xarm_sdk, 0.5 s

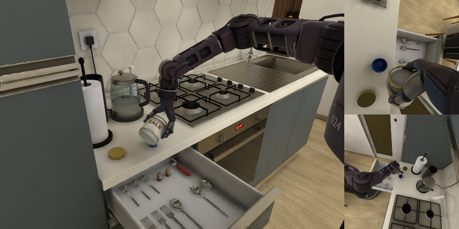R 498 -345 1001, 68 22 -70, -73 5 -68, 64, tips 13 3 105, 18 79 106, 4 80 105, -10 78 102, -23 78 91. Camera 380 349 1422, 7 -88 -47, -100 -8 0
arm.set_servo_cartesian([497.7, -345.1, 1000.5, -135.8, 11.4, -83.3])
arm.set_gripper_position(672)
arm.move_thumb(13.0, 3.0, 105.0)
arm.move_index(18.1, 78.6, 105.6)
arm.move_middle(3.8, 80.1, 105.4)
arm.move_ring(-10.2, 78.0, 101.9)
arm.move_little(-22.8, 77.9, 90.6)

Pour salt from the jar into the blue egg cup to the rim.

arm.set_servo_cartesian([536.9, -360.0, 996.3, -125.3, 20.2, -98.7])
arm.set_gripper_position(510)
arm.move_thumb(13.1, 31.0, 103.0)
arm.move_index(17.4, 62.2, 106.5)
arm.move_middle(3.3, 70.7, 104.7)
arm.move_ring(-10.7, 72.8, 102.0)
arm.move_little(-22.7, 78.0, 90.8)
